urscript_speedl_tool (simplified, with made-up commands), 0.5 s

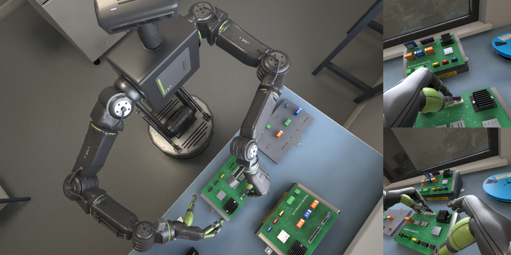R 11 738 -85, 55 53 65, 76 -1 -65, 96, tips 15 -12 123, 21 106 124, 4 106 125, -13 107 122, -28 104 102. L 161 767 -30, -19 92 -33, -82 3 57, 0, tips 14 -42 125, 16 -53 126, 6 -45 63, -10 -43 56, -22 -42 51. Base. Camera 842, -6 96 28, 100 6 0

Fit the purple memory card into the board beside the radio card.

right: speedl(in_tool([0.000, 0.000, 0.000, 0.00, 0.00, 0.00]), a=5)
right: rq_move(0)
right: set_thumb([0.000, 0.000, 0.000])
right: set_index([0.000, 0.000, 0.000])
right: set_middle([0.000, 0.000, 0.000])
right: set_ring([0.000, 0.000, 0.000])
right: set_little([0.000, 0.000, 0.000])
left: speedl(in_tool([0.001, 0.001, 0.002, -0.02, 0.01, -0.10]), a=5)
left: rq_move(255)
left: set_thumb([0.000, 0.000, 0.000])
left: set_index([0.000, 0.000, 0.000])
left: set_middle([0.000, 0.000, 0.000])
left: set_ring([0.000, 0.000, 0.000])
left: set_little([0.000, 0.000, 0.000])
set_base([0.000, 0.000, 0.000])
